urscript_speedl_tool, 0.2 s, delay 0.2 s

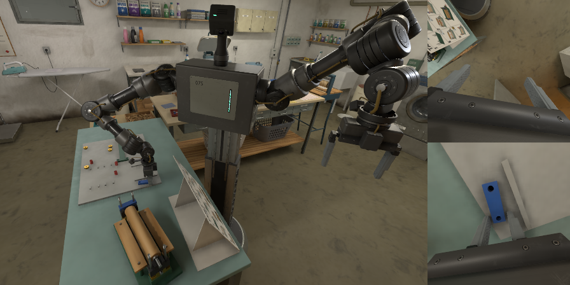R -325 821 905, 0 100 0, -23 0 97, 34. L 362 311 419, 0 100 0, 94 0 -35, 110. Base. Camera 1668, 2 52 85, 100 -5 0

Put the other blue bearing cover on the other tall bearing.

speedl(in_tool([-0.002, -0.007, -0.032, 0.00, 0.00, 0.00]), a=5) # right
rq_move(232) # right
speedl(in_tool([0.000, 0.000, 0.000, 0.00, 0.00, 0.00]), a=5) # left
rq_move(0) # left
set_base([0.000, 0.000, 0.00])
